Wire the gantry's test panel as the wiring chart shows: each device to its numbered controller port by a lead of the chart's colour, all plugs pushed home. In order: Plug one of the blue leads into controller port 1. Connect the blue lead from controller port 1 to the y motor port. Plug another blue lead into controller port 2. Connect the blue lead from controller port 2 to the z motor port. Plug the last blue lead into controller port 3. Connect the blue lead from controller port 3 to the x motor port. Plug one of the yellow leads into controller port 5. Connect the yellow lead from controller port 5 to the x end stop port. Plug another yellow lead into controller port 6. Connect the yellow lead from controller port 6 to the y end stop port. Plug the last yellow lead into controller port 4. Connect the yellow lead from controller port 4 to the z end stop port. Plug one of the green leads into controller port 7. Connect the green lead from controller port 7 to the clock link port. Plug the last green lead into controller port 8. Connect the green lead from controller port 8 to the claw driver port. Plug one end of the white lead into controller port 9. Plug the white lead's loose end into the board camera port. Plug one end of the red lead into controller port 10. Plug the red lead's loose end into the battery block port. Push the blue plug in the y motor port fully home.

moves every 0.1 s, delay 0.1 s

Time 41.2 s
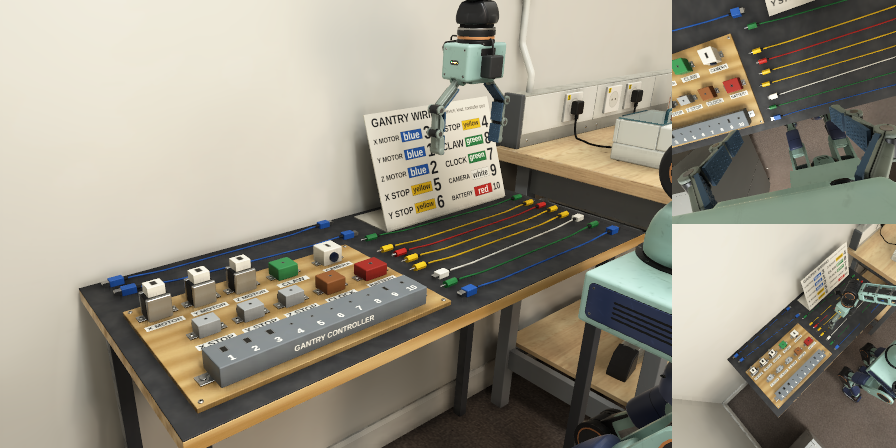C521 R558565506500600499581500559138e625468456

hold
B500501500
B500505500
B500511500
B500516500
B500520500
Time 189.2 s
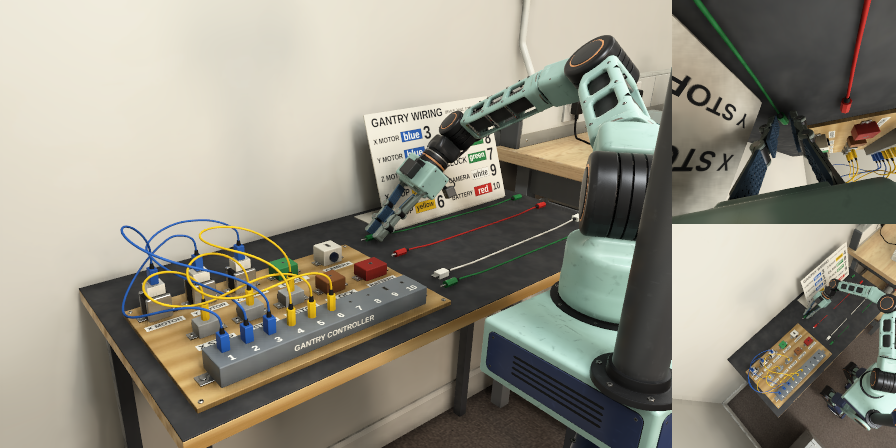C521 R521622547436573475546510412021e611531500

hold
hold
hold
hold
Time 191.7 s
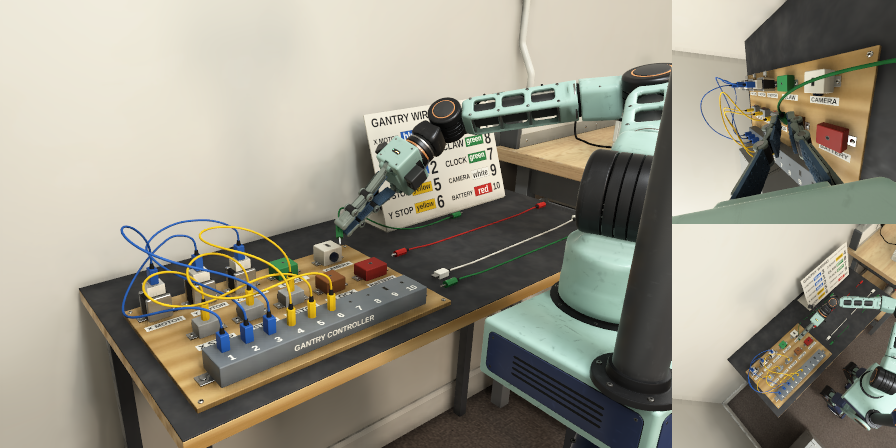C521 R504599500431560459529574561013e632540495

R502497460521475512500
R502497460521475512500e508514498
R503497460521475512500
R503498461520476512500
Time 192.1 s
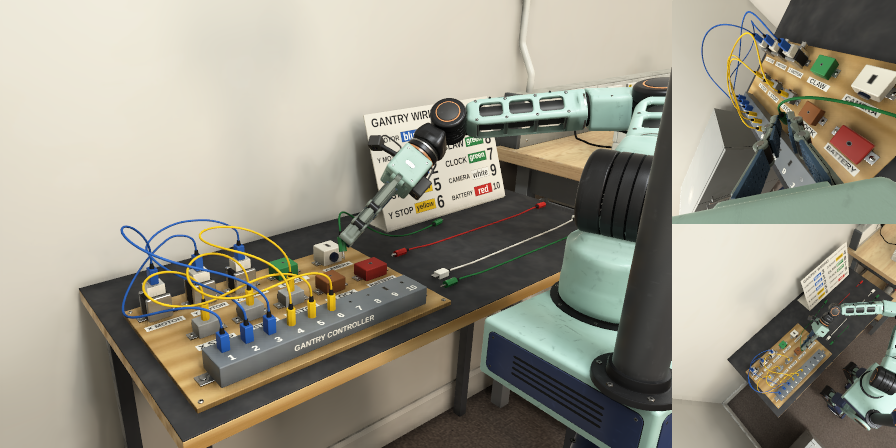C521 R505598483436561454488551585013e635545494

R503499460520475512500
R504501462520477512500
R504505467517481510500
R503510475512485507500e498510502
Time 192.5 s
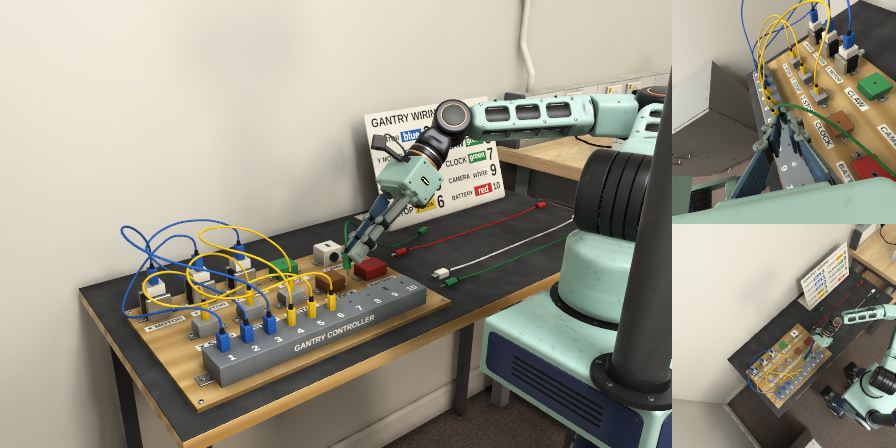C521 R507598466441564452450518585013e637548493

R502513487507491504500e498512502
R501513494503496502500
R501508497
hold
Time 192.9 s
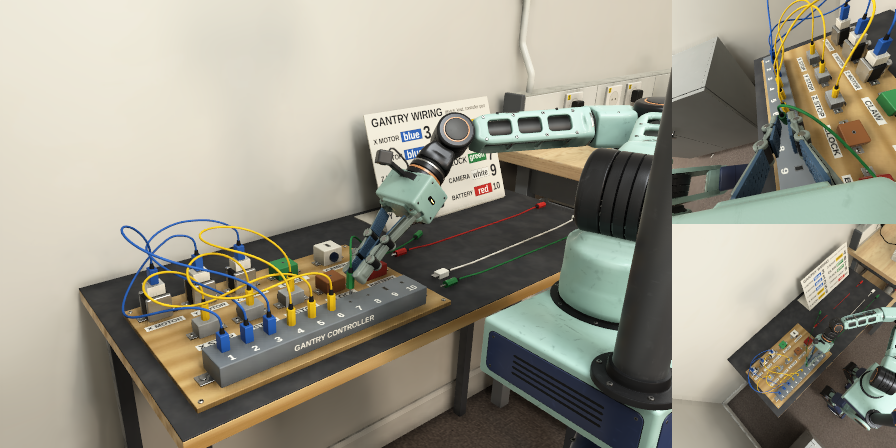C521 R508603460442565451440507580013e637553494

hold
hold
R500504501501500500500
R499507502502500500500
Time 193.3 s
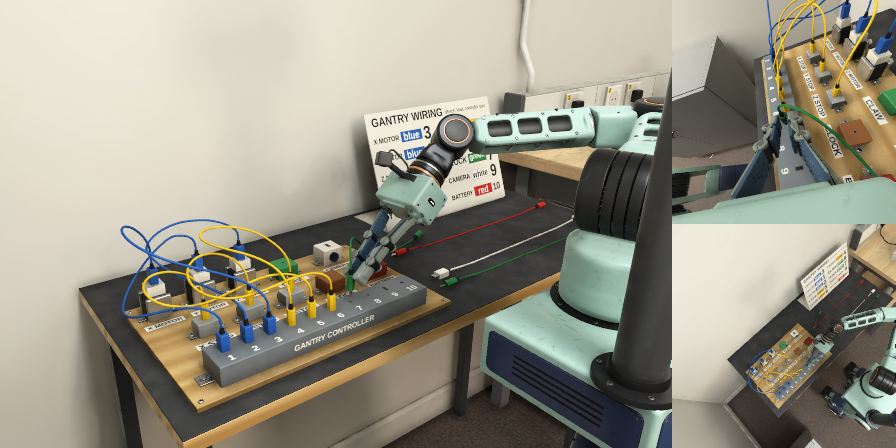C521 R508603460442566451440507580013e637553494

R499507501
R500506500501500500500
R501506500
R501506500
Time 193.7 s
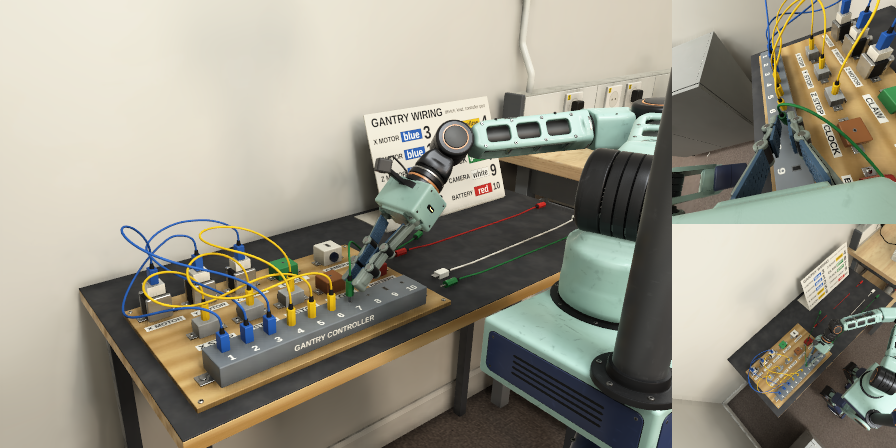C521 R508606460442566452440505580013e636553494

R500505501
hold
hold
hold
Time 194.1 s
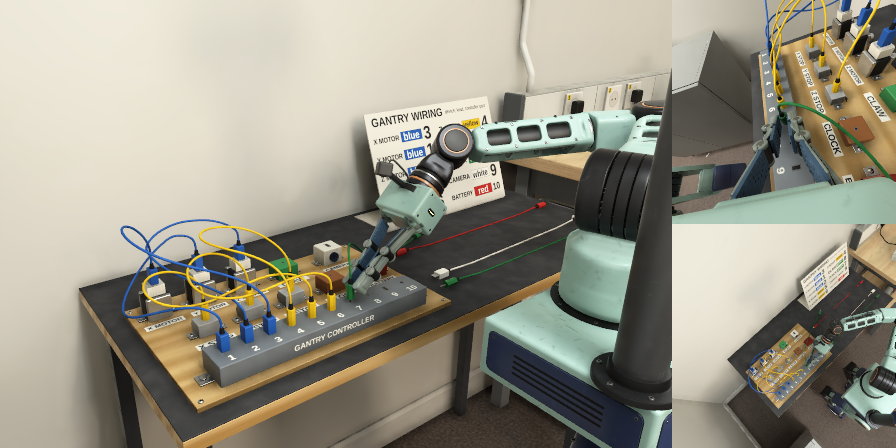C521 R508608460442566452440505580013e637554494

R500504500
R500508500
R500511500
R500512500
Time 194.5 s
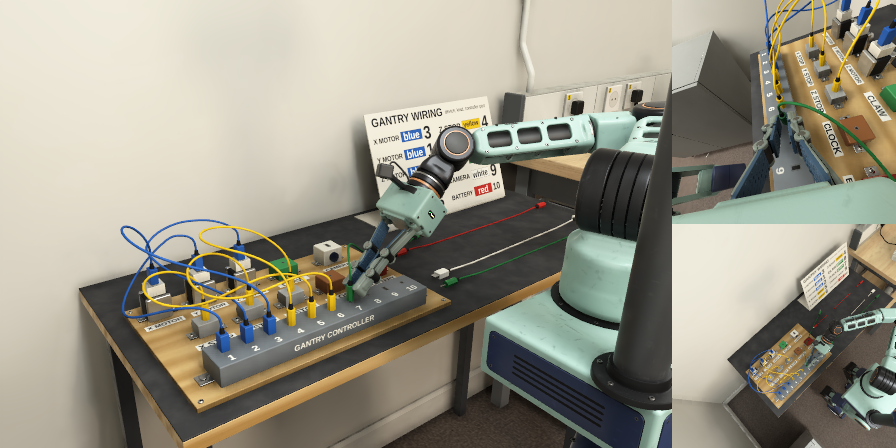C521 R508609460441565452440505580013e637554494

R500510500
R500508500
hold
hold
R500504500
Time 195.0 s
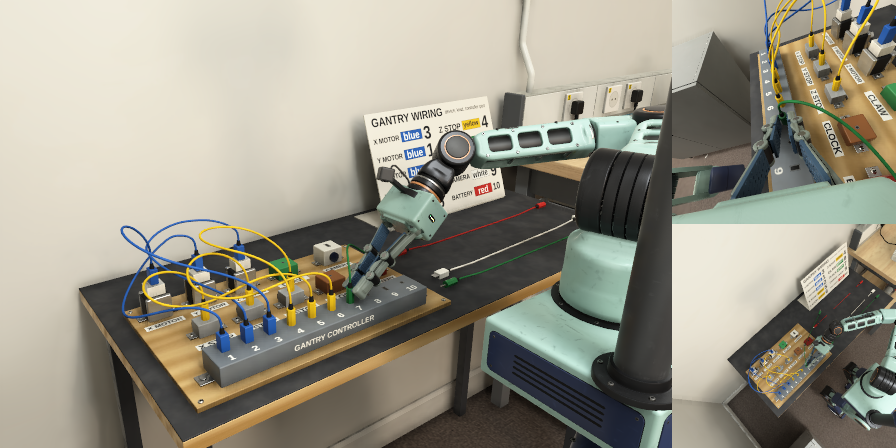C521 R508610460441565452440504580013e637556494

R500501500501500497510
R500500500501500498508
hold
hold
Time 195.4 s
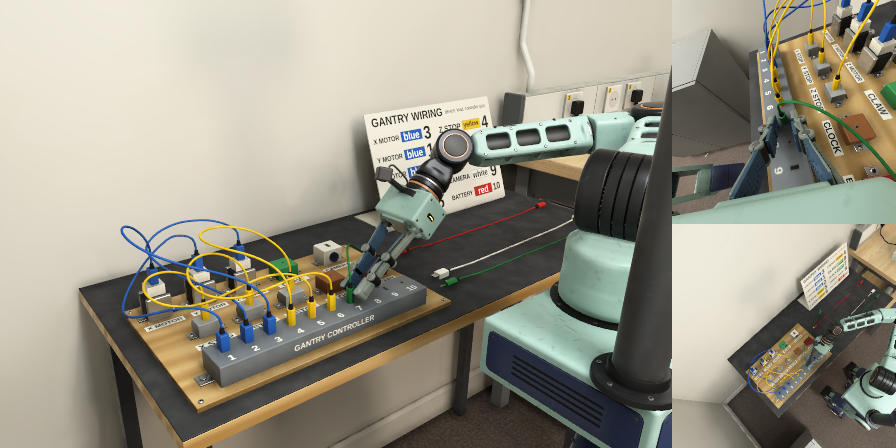C521 R508610461442566452440505580021e637554494

R501498501
R507493506e508503495
R513487513
R518482523503500498500
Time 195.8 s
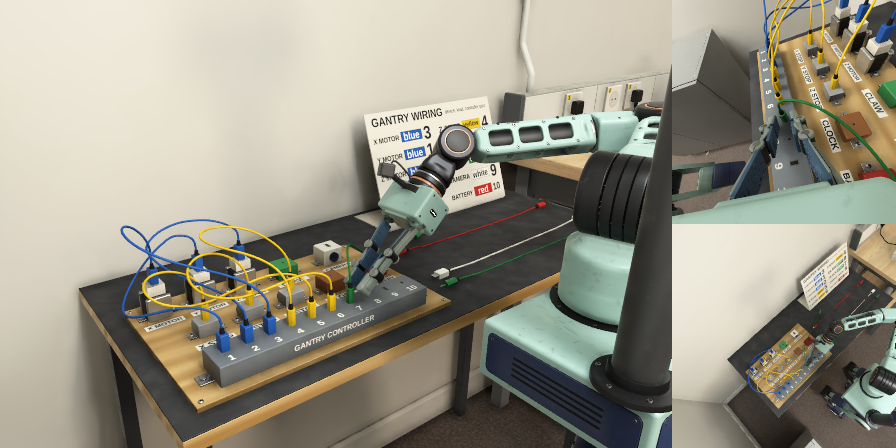C521 R510608462442567453440505580021e638554493

R520480533507499495500
R519483542511498491500
R518486548514498487500e489461502
R518489551516498485500e483459503
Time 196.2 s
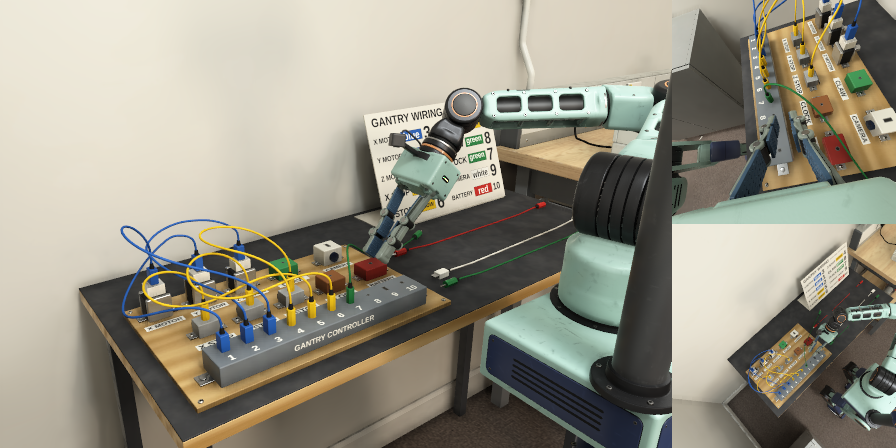C521 R518600478450577461439500579021e641545490

R518490554517498485500e479458502
R517493555518498484500e477460501
R516496554518499484500e475465501
R517500555518499484500e474470501
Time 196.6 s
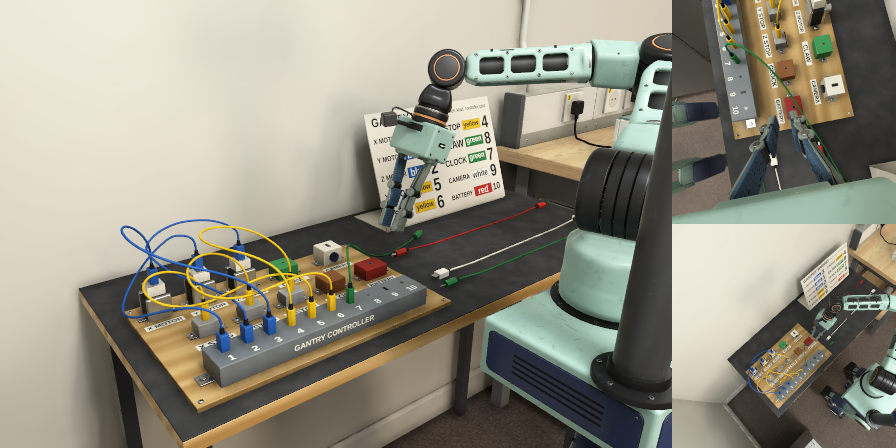C521 R525596502470594482436494577021e633528491

R518502556519498484500e475473500
R517504554519498484500e474478501
R516505551518499484500e474482502
R514505543515499487500e478487502
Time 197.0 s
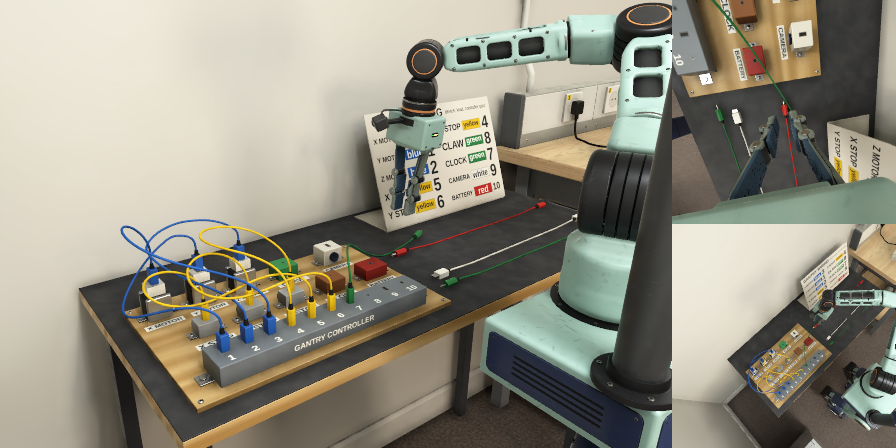C521 R532597525492599508432489573021e622517491

R511504534512499490500e483491502
R506502520508499494500e490495501
hold
R501500501
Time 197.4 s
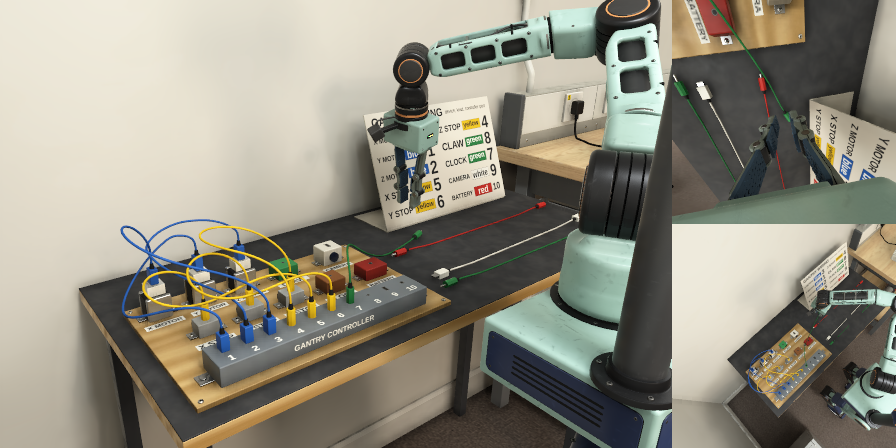C521 R536598537504598522430487570021e615514492

hold
hold
hold
R501506503505498494500
R504513505511495488500
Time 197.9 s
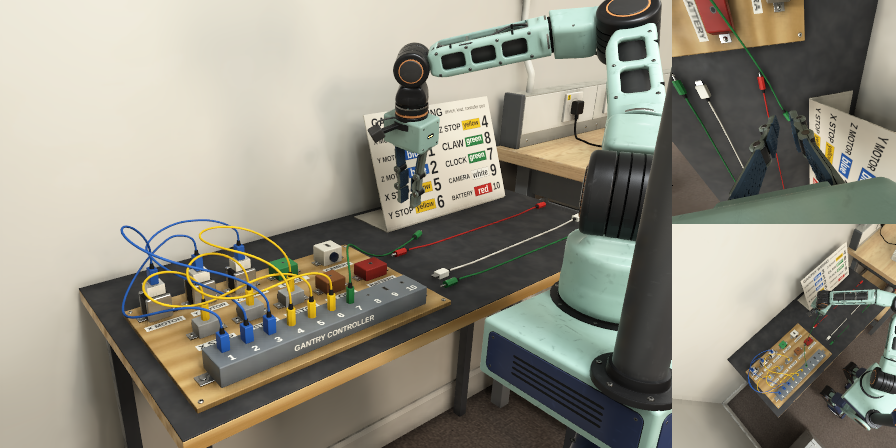C521 R536598537504597522430487570021e615513492

R505518507516493482500e468492504
R507520509519492479500e460497507
R505522509519492478500e454503509
R505523507519492478500e452510511
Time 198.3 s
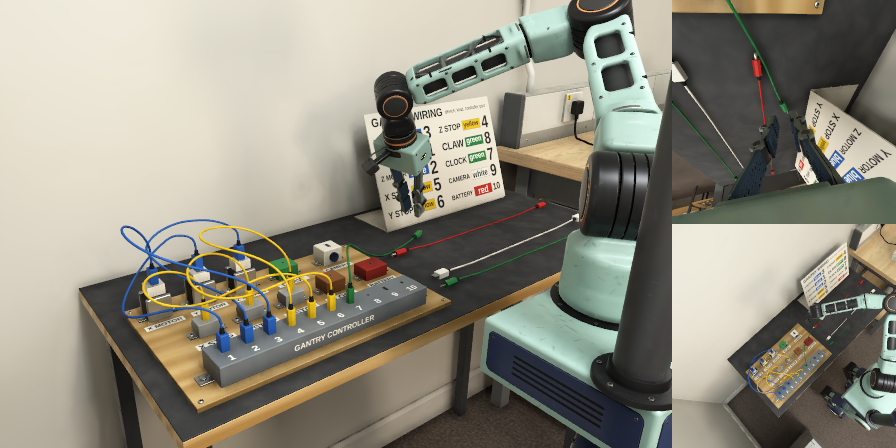C521 R538606541523587544421490560021e602511493

R504522505516493482500e458515511
R502518503512494487500e467517509
R501510500507497493500
hold
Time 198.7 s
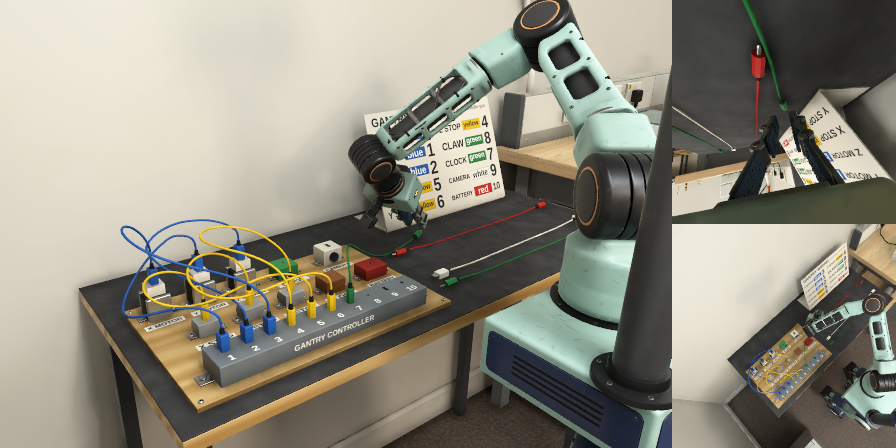C521 R540615543538565567413499550021e584516497

hold
R500500500500500500500
R500501501
R501506503500499499500
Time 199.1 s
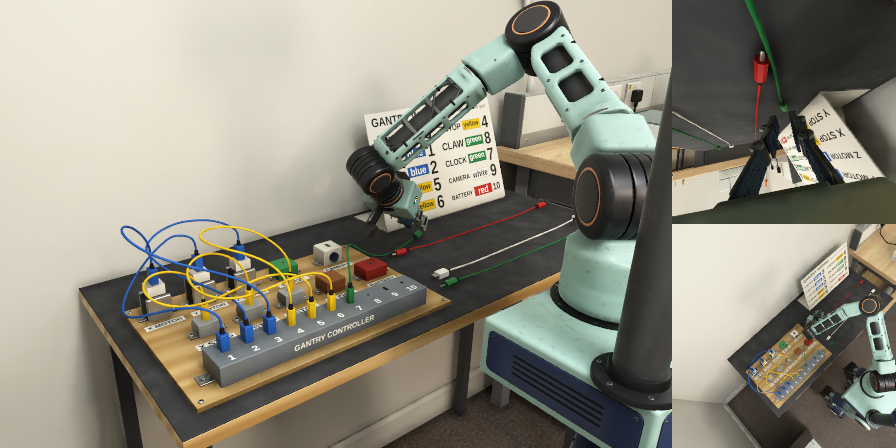C521 R540616543538562568413499549021e583517498

R501511506500498499500
R501513507500498500500
R502513506
R502511504
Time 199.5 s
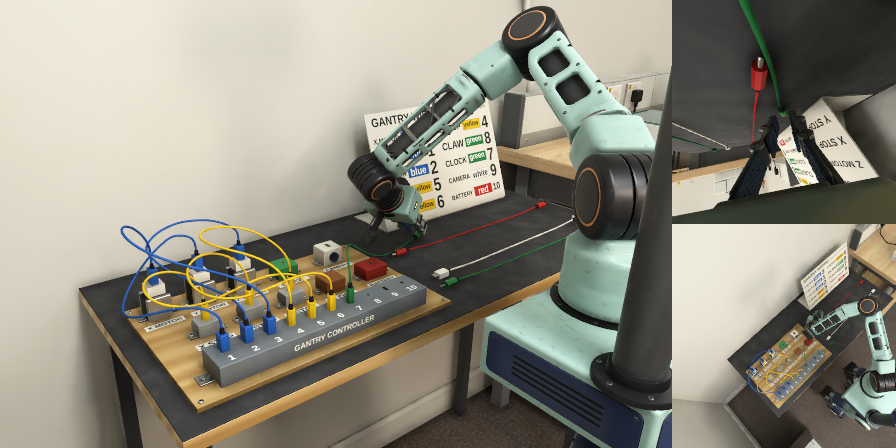C521 R540620545537562569412500547021e582520499

R500507502
R500503501
hold
R500503500499500500490
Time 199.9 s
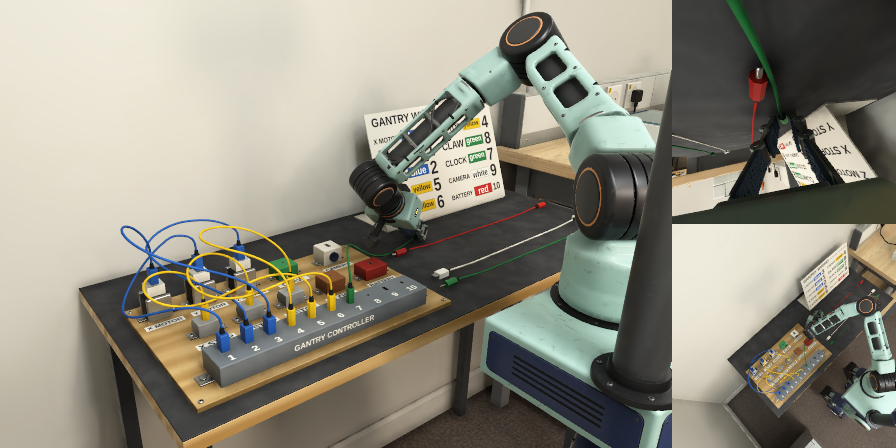C521 R541623546537562569412500547021e582522499

R500503500499500500490
R501503500500500500490
R502502499500500500486
hold
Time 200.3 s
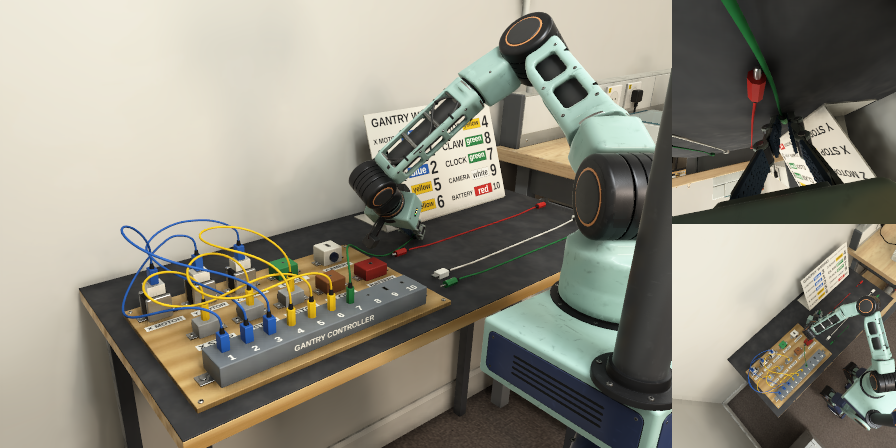C521 R541623546537562570412499547014e581522499

hold
R501502500
hold
R501502500499500500500
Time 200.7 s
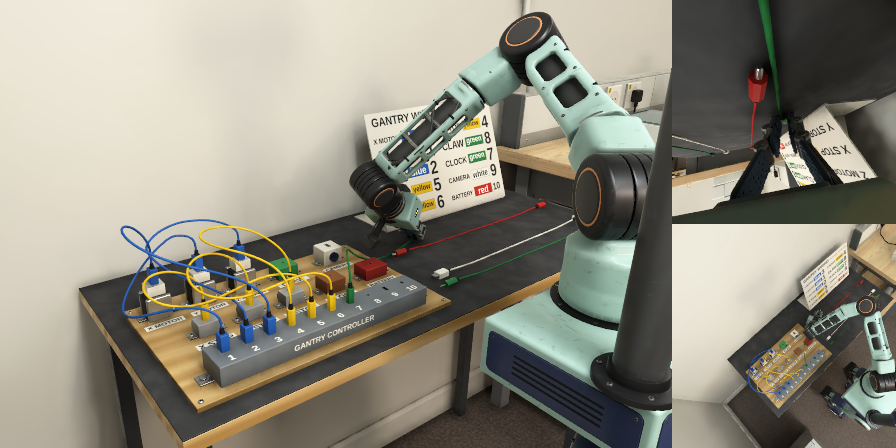C521 R541623546537562570412500547013e582522499

hold
hold
R497486497496501503500e512490496
R494469493491502507500e523475489
R491452489486504513500e534464481
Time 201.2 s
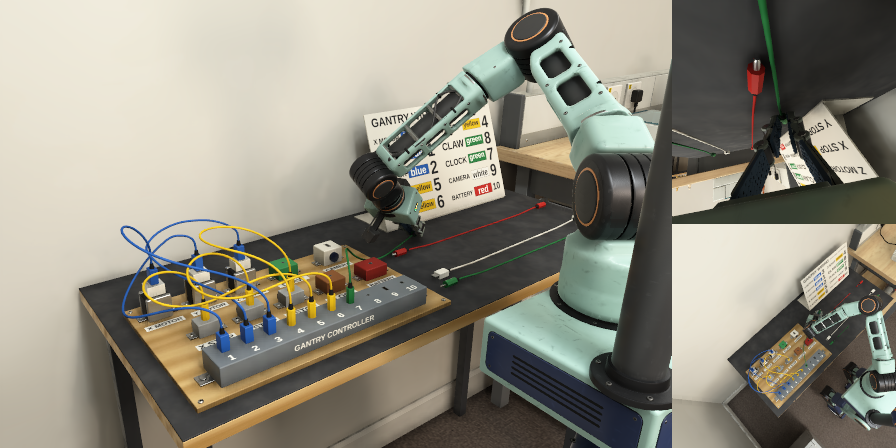C521 R540619545535566566412499548013e584520499

R488445485482506517500e541465478
R486443481478507520500e542475479
R484443477475507522500e540486483
R482448473474507523500e535497490
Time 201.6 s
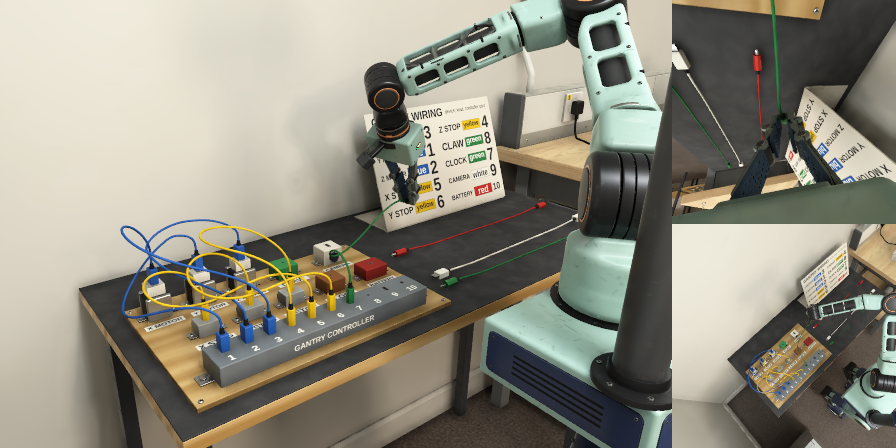C521 R535595538520589541418492557013e600506490

R479454470475507523500e528506497
R477463468475507522500e523514503
R477470465474507522500e521520506
R475479463473507523500e523527508
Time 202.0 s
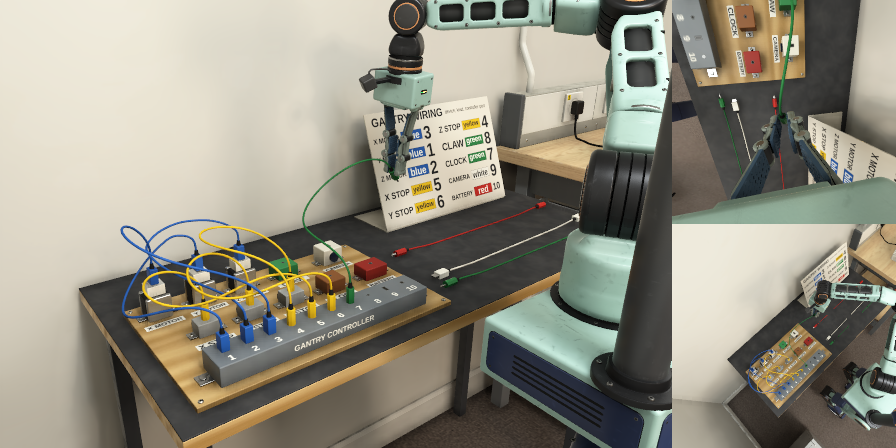C521 R526576524490599504428491569013e613507488

R474488461474507523500e524533510
R473499460476506521500e523537510
R472508460480505517500e518536509
R470519460486504513500e510532509
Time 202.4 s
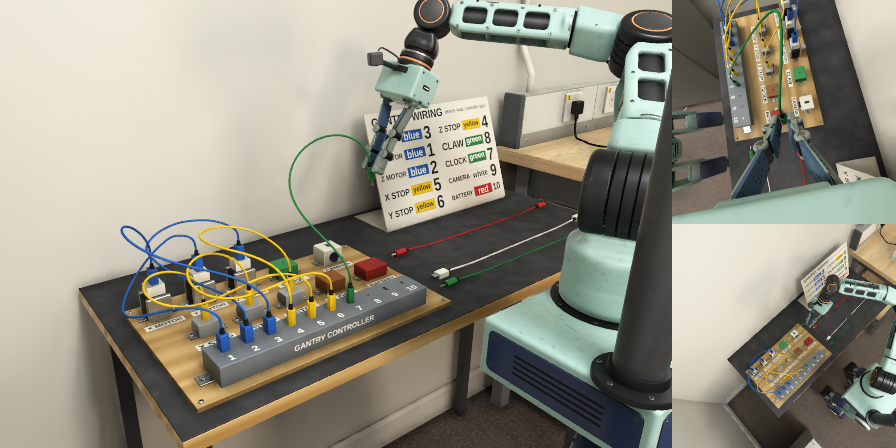C521 R515573507460587471437497578013e623520492

R470529462491502508500
R473538467495501504500
R477545474
R483546481
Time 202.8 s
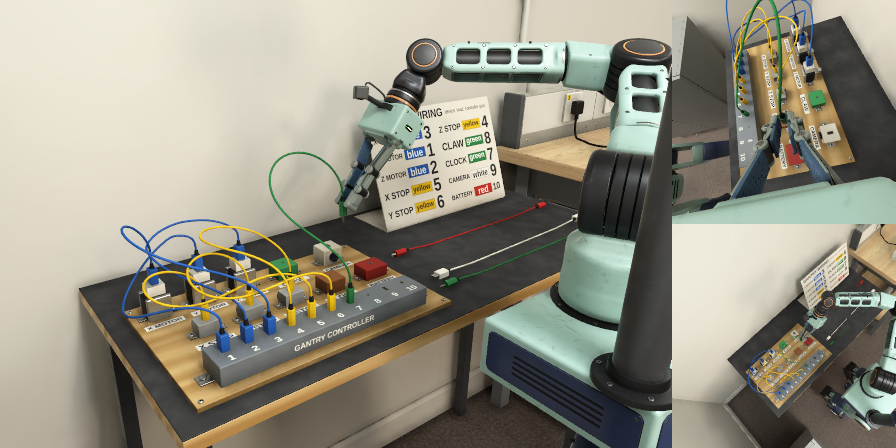C521 R503587492451579463440500580013e624530496

R488543489e492519509
R493535494e494517507
R497525497
R499513499
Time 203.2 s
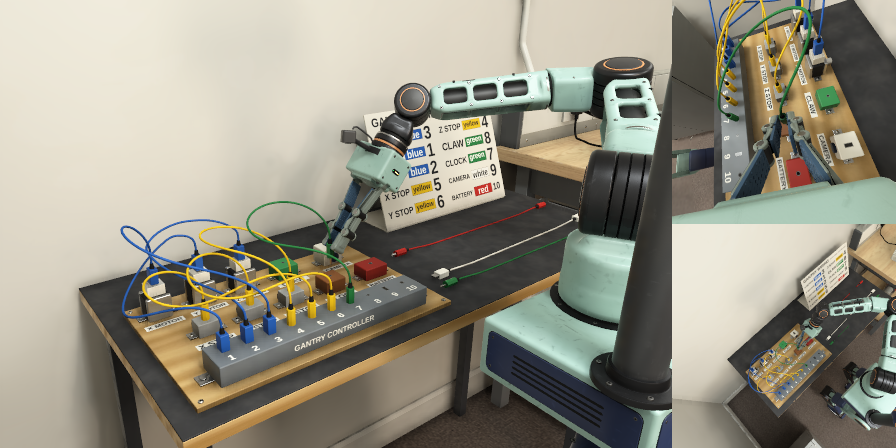C521 R499603487451578462440500580013e620538500

hold
hold
hold
hold
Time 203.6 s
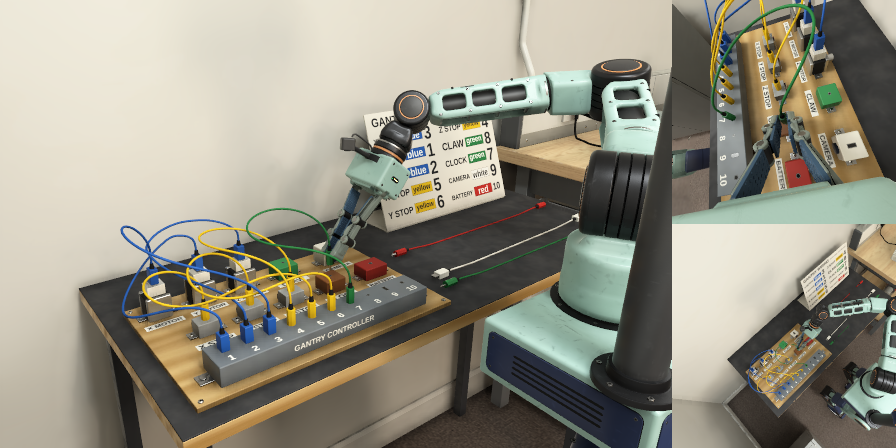C521 R498605487451579463440500580013e620539500

hold
hold
hold
hold
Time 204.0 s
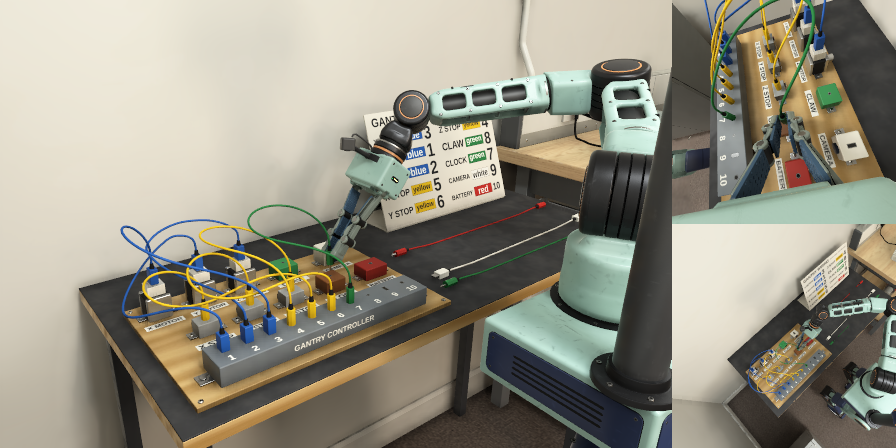C521 R498605487451579463440500580013e620538500

hold
hold
hold
R500504500500500501500
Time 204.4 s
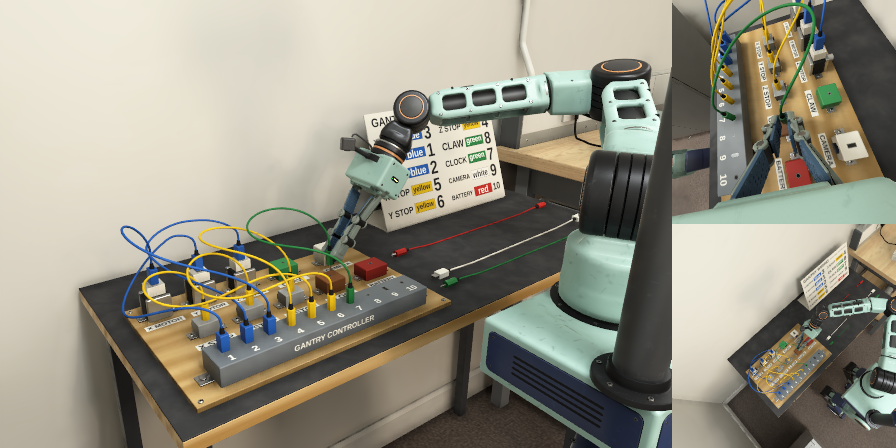C521 R498605487451579463440500580013e620538500

R500507501500500502500
R500507501
R500506500
R500506499
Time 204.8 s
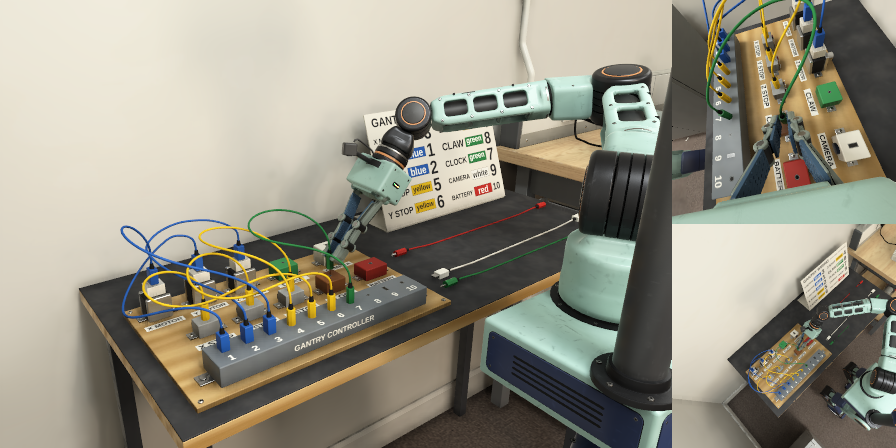C521 R498608488449578463440499580013e620541500

R500507500
hold
hold
hold
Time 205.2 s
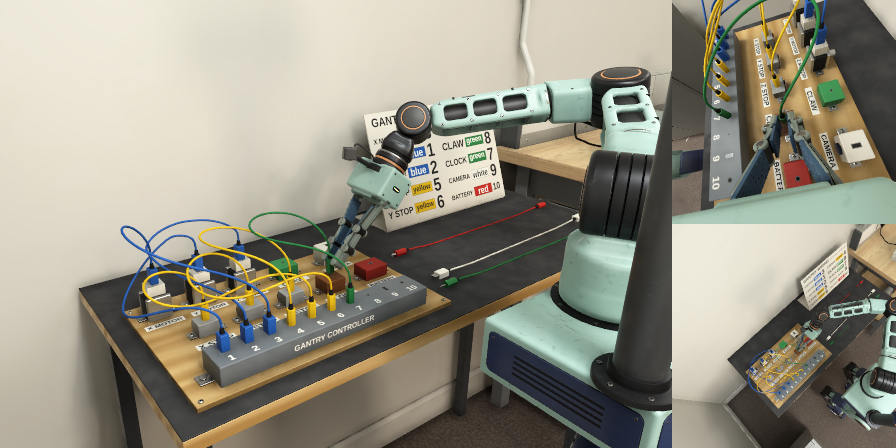C521 R498610487449578462440500580013e620542500

hold
R500505501
R500508500
R500511500
R500513500
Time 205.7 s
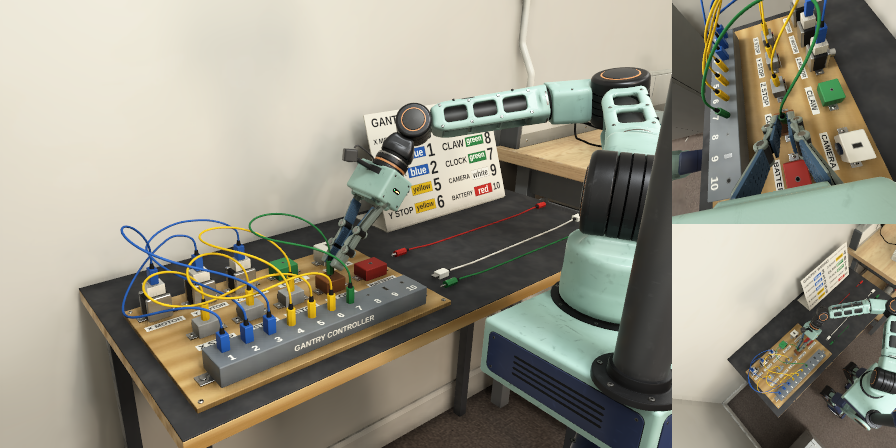C521 R498610487449577462440499580013e620542500

hold
hold
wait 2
R500504500
R500501500500500498510
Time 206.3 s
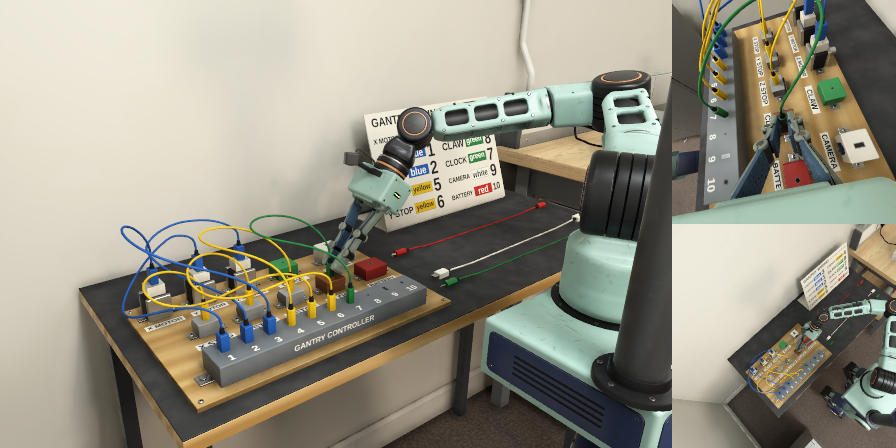C521 R498612487448577462440499580013e621543500

R500500500500500498508
hold
R500499500501500500500
R501498501
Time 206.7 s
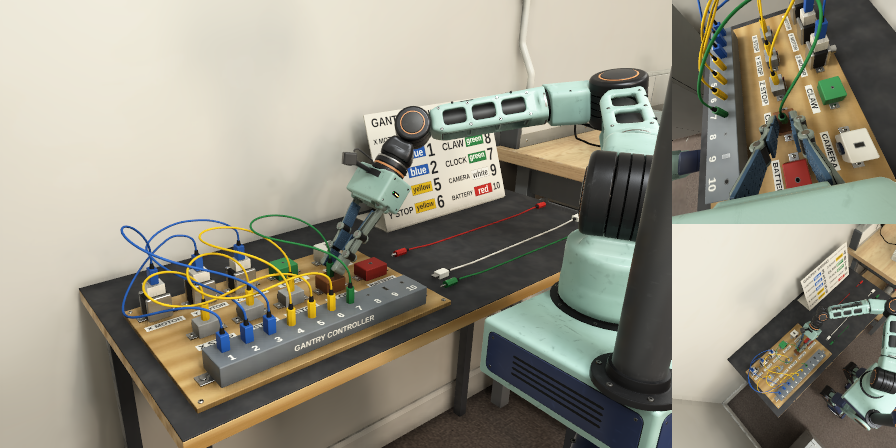C521 R498612487450578462440500580021e620542501

R507490504500500500500
R513481508498501500500
R518474510495506498500e515494492
R521472510491511495500
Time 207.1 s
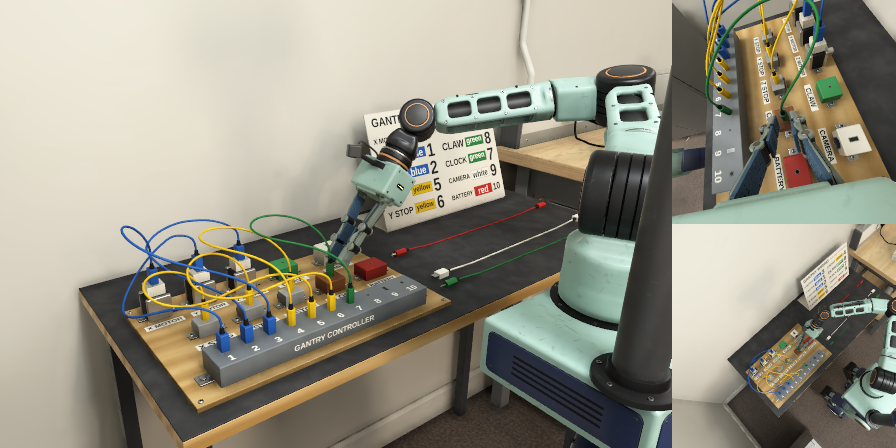C521 R501607489449577462440500580021e623540499

R521472507486516491500
R521473505482521487500
R520475503480523486500
R520475503479524485500
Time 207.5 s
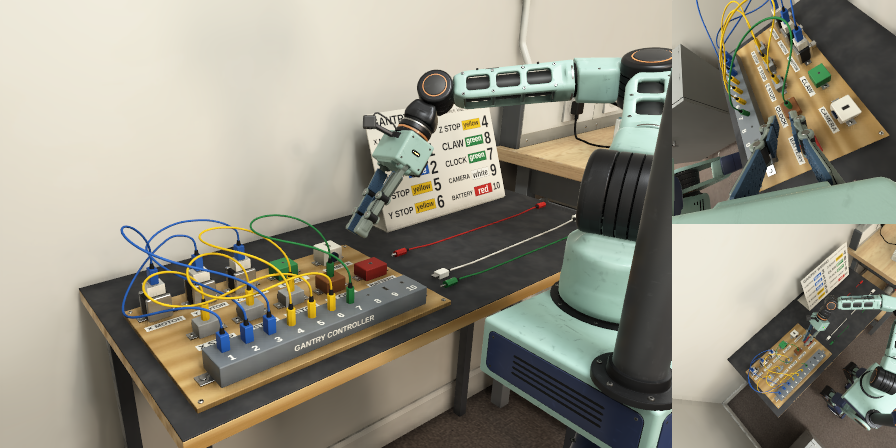C521 R511595493450577460463523590021e629532494

R520475503479525485500
R520476503478525485500e505477486
R521478503478525485500e505480486
R521483502478525485500e505481486
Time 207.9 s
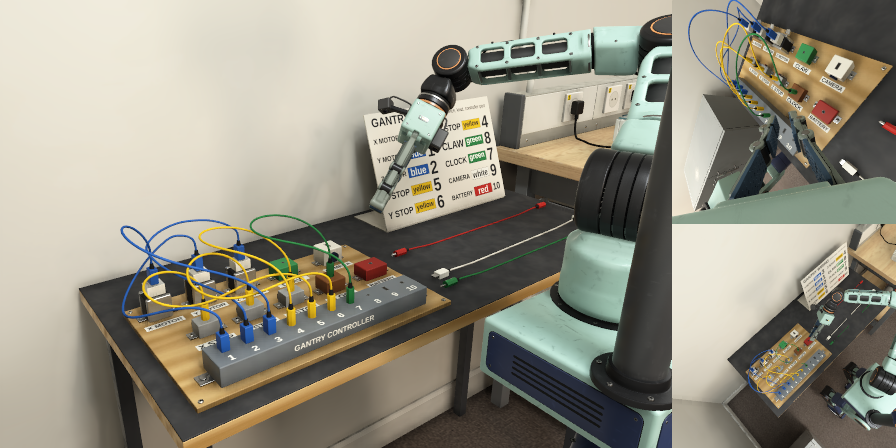C521 R520584494452575454506555583021e632520487

R521492502479525485500e505484487
R521503502479524485500
R521513502479524485500
R521520502479524485500
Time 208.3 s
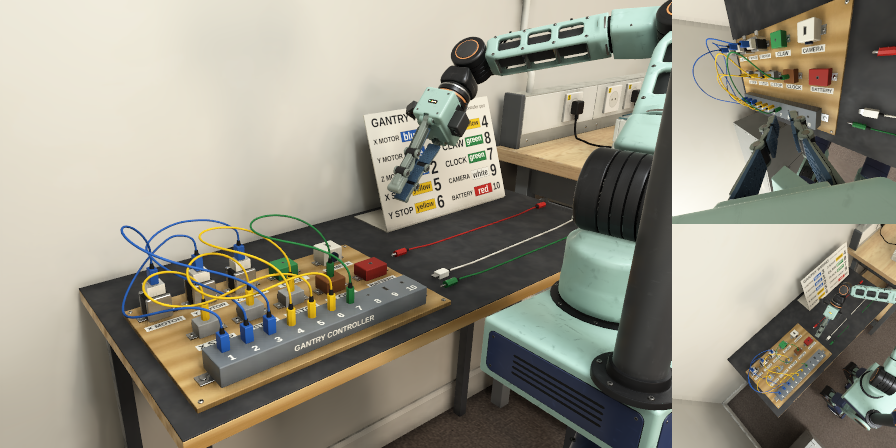C521 R529580496451571450549571551021e635513481

R522523502479525485500
R521523502479525485500
R521523501479525484500e504498495
R522524501479525484500
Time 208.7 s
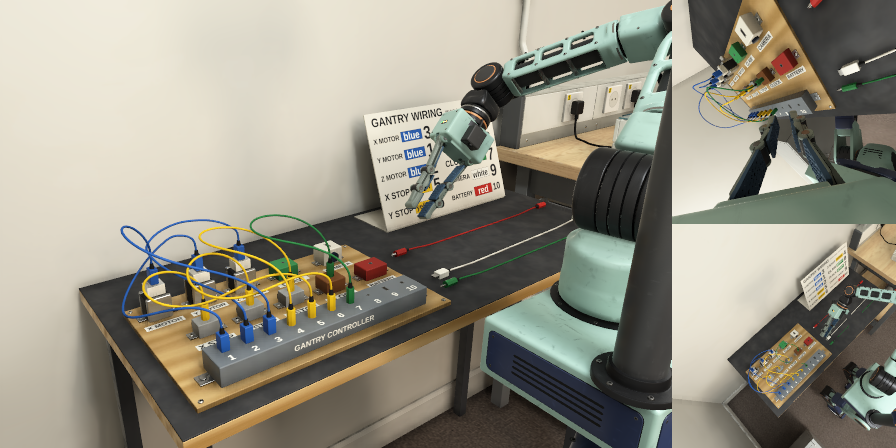C521 R538589497447566447576565505021e636511479

R522523501480525485500
R521523501480525485500
R521523501480524485500
R521523501480524485500
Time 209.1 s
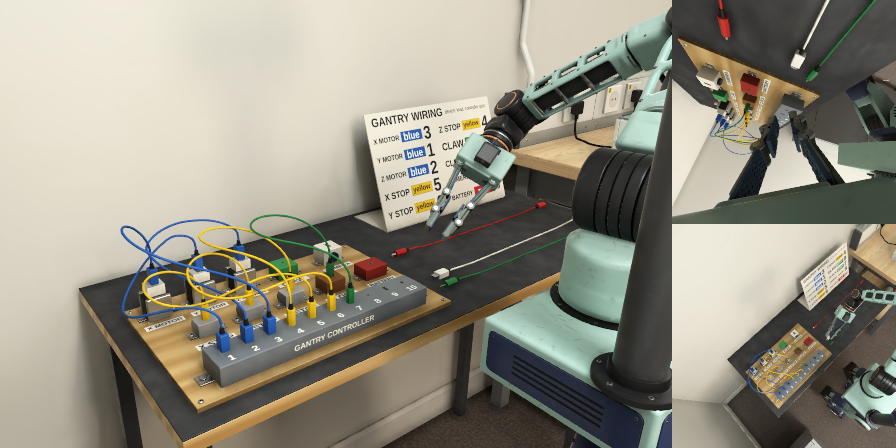C521 R548600497442563448581538456021e638510477

R519524501482521486500e501502501
R515524501485517488500e502506503
R510523500490511492500e501507505
R505518500496506496500
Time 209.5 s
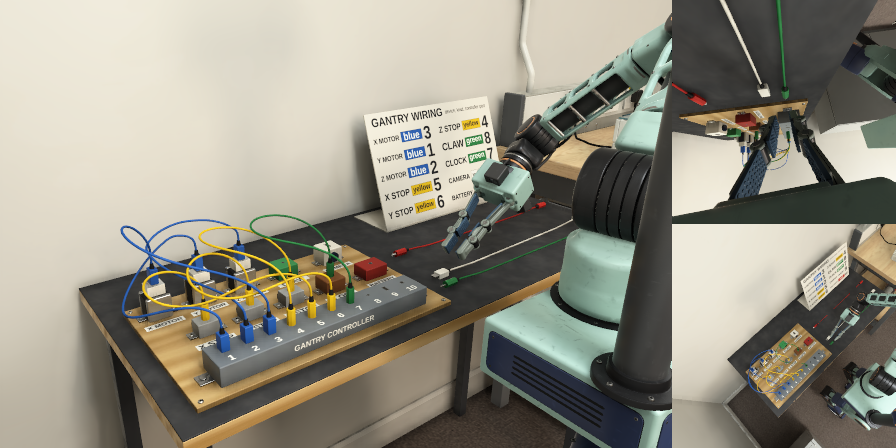C521 R556610498439561450566505425021e638511477

R502511500499503498500
hold
hold
hold
